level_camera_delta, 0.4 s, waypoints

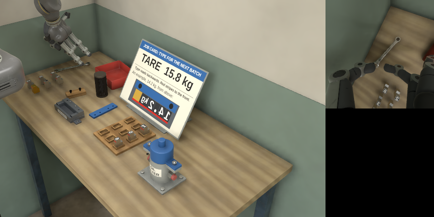R -454 713 1534, -2 92 40, 89 19 -41, 20, tips 0 -23 158, 30 122 159, 0 20 160, -30 122 159. Base. Camera 818, 0 56 83, 100 0 0

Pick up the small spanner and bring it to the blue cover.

R536506525466556513499t500500500i500503497m500500500r500504496 B500500500
